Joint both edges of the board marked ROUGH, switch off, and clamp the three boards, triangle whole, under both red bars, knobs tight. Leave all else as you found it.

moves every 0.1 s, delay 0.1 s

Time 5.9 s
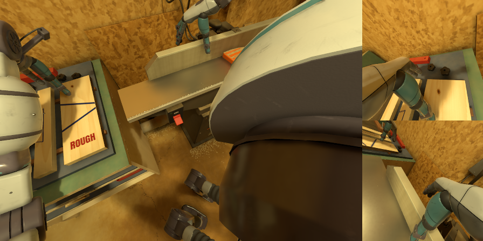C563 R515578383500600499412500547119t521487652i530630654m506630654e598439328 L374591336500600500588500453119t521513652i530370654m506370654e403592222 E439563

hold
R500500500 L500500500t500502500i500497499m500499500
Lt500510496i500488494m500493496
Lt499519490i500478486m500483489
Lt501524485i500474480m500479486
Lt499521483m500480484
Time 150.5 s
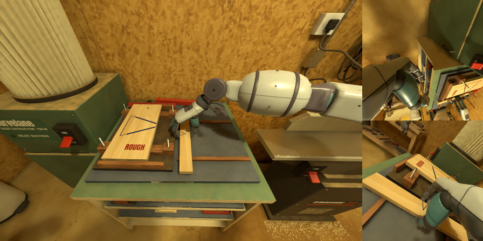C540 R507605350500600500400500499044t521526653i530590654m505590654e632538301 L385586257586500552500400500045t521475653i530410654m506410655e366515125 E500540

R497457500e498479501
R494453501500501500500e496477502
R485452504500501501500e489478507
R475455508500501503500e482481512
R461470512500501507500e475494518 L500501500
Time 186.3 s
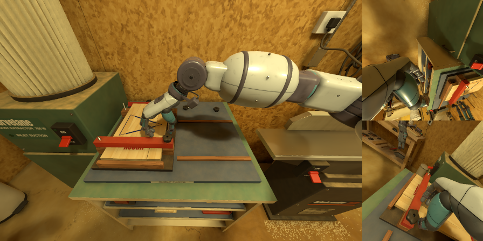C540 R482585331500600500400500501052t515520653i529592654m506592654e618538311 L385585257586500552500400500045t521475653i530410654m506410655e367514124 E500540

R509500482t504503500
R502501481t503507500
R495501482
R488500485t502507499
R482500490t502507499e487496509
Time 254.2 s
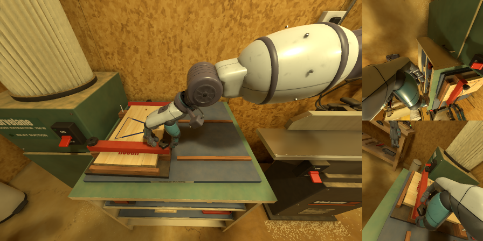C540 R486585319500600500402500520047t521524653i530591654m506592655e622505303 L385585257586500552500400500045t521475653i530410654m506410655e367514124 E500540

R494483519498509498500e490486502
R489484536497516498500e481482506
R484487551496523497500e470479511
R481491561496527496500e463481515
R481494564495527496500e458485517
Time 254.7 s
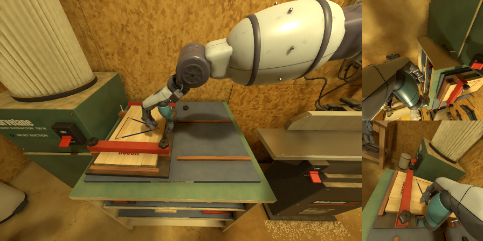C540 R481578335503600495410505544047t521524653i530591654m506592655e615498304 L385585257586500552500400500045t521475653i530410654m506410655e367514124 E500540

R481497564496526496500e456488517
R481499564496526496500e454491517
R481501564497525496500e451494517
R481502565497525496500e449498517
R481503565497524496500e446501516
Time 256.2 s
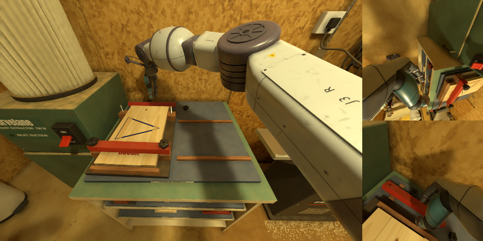C540 R456590417500595470498530595047t521524653i530591654m506592655e539517325 L385585257586500552500400500045t521475653i530410654m506410655e367514124 E500540

R499507507501502499500
R501501502
hold
hold
hold
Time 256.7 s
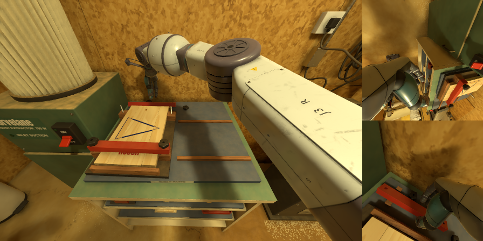C540 R456593420500596470501530596047t521524653i530591654m506592655e532524325 L385585257586500552500400500045t521475653i530410654m506410655e367514124 E500540

R499502500
R500509500e501508501
R500517501e501519502
R500523501e502523502
R500523502e501522501
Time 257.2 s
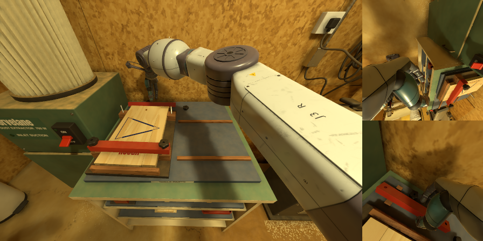C540 R455597421500596471501529596047t521524653i530591654m506592655e533527325 L385585257586500552500400500045t521475653i530410654m506410655e367514124 E500540

R500522501500501500500e500523501
R500520501e499522500
R500514500e500514500
hold
hold
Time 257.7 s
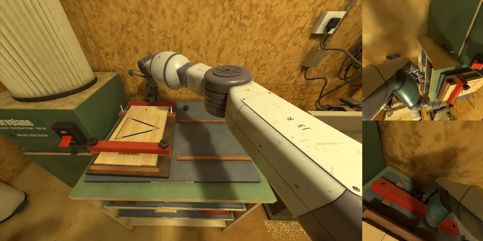C540 R455606421500595470501530595047t521524653i530591654m506592655e533538326 L385585257586500552500400500045t521475653i530410654m506410655e367514124 E500540

hold
Rt500502501i500497500m500496500
Rt500504501i500496500m500495500
Ri500496500m500495500
Rt500505500i500496500m500495500
Rt500505500i500496500m500495500
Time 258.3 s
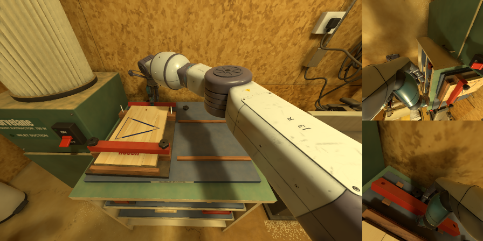C540 R455606421500596470501530596040t522528654i530588654m506587655e533538326 L385585257586500552500400500045t521475653i530410654m506410655e367514124 E500540

Rt500505500i500496500m500495500
Rt500505500i500496500m500499500
Rt500500499i500499500
Rt501513496i500493498m500495498
Rt502526492i500485495m501490496
Rt503535488i500479493m501487495
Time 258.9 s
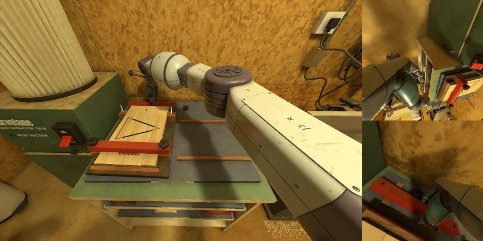C540 R455606421500596470501530596030t522533653i530583654m506583655e533538326 L385585257586500552500400500045t521475653i530410654m506410655e367514124 E500540

hold
hold
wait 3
R500494499
R500487498
R500475497
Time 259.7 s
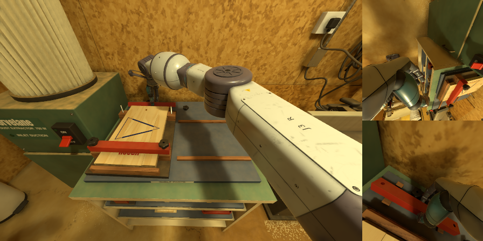C540 R455605420500596470501530596028t522534653i531582654m506583654e534537326 L385585257586500552500400500045t521475653i530410654m506410655e367514124 E500540

R500465495
R500458494503500500500
R500457492507501500500e522473503
R501462491515501499500e535468502
R501466489522501499500e541467501
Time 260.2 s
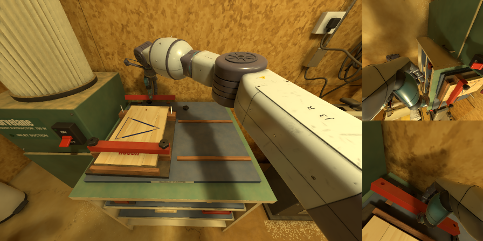C540 R455590418500597475502525597028t522534653i531582654m506583654e540528326 L385585257586500552500400500045t521475653i530410654m506410655e367514124 E500540

R501472485526501499500e542467498
R500477479525502500500e534469496
R500483466517501500500
R500487453508500500500
R501493444502500500500e522483495
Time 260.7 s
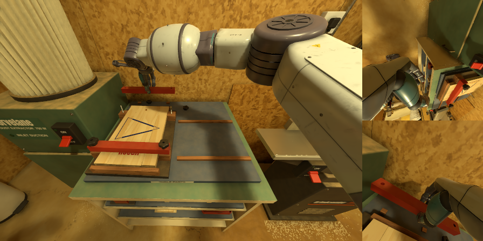C540 R456577411500599513504487599028t522534653i531582654m506583654e558513325 L385585257586500552500400500045t521475653i530410654m506410655e367514124 E500540

R501498443e518485495
R501503451e511491497
R501507463e506498499
R500510478e502501500
R500509489
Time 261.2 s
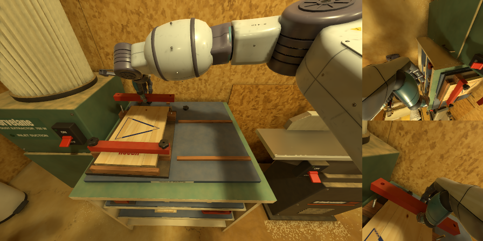C540 R456576386500599517504483599028t522534653i531582654m506583654e567507324 L385585257586500552500400500045t521475653i530410654m506410655e367514124 E500540

hold
hold
hold
R500500499t504533489
hold
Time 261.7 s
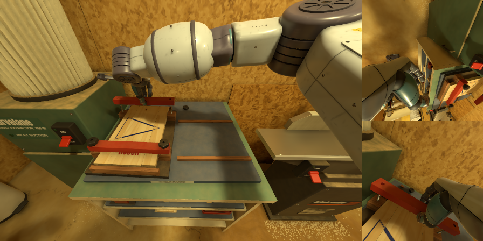C540 R457578383501599515504485599028t522534653i531582654m506583654e567507324 L385585257586500552500400500045t521475653i530410654m506410655e367514124 E500540

R501502500499500500500
R502505502497500500500
R502507503
R501505503498501501500
hold
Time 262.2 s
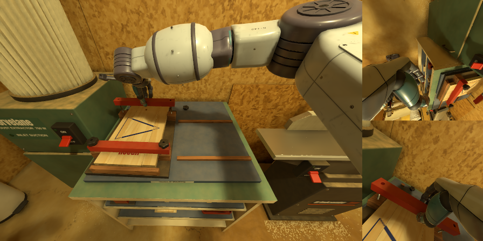C540 R457580383501599512504488599028t522534653i531582654m506583654e567509324 L385585257586500552500400500045t521475653i530410654m506410655e367514124 E500540

hold
R500500499
R500502499
R500505500
R500506500
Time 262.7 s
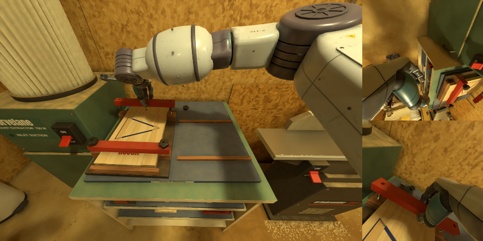C540 R457581383500599512505488599028t522534653i531582654m506583654e567510324 L385585257586500552500400500045t521475653i530410654m506410655e367514124 E500540

R500506500
R500505500
R500504500
hold
hold
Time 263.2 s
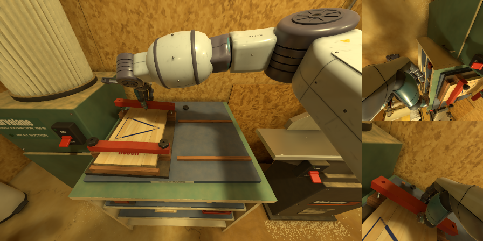C540 R457584384500599512505488599028t522534653i531582654m506583654e567512325 L385585257586500552500400500045t521475653i530410654m506410655e367514124 E500540

hold
R500495500
R500491500e499491498
R500487500500500499500
R500487499
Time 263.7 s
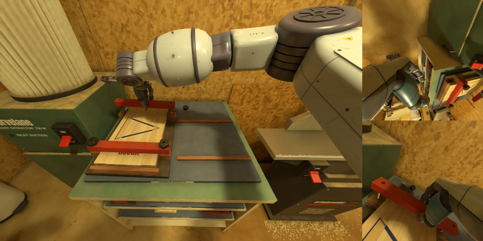C540 R457582383500599512505488599028t522534653i531582654m506583654e567511324 L385585257586500552500400500045t521475653i530410654m506410655e367514124 E500540

hold
R500496500
hold
hold
hold
